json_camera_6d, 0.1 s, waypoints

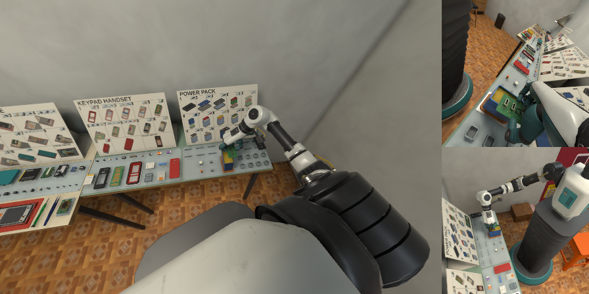R 51 17 725, 1 59 80, -98 15 -9, 23, tips 17 21 106, 17 73 108, 6 44 67, -10 41 59, -22 40 53. Base. Head -29 54. Camera 1506, 0 -58 -82
{"arm": {"position": [0.051, 0.017, 0.725], "rotation": [0.175, 0.790, -0.587, -0.985, 0.148, -0.095], "gripper": 0.023, "thumb": [0.017, 0.021, 0.106], "index": [0.017, 0.073, 0.108], "middle": [0.006, 0.044, 0.067], "ring": [-0.010, 0.041, 0.059], "little": [-0.022, 0.040, 0.053]}, "base": [0.000, 0.000, 0.000], "head": [-0.500, 0.950]}

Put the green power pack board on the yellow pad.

{"arm": {"position": [0.032, 0.038, 0.715], "rotation": [0.168, 0.787, -0.593, -0.986, 0.136, -0.098], "gripper": 0.008, "thumb": [0.017, 0.023, 0.106], "index": [0.017, 0.069, 0.107], "middle": [0.006, 0.044, 0.067], "ring": [-0.010, 0.041, 0.060], "little": [-0.021, 0.040, 0.055]}, "base": [0.000, 0.000, 0.000], "head": [-0.498, 0.951]}
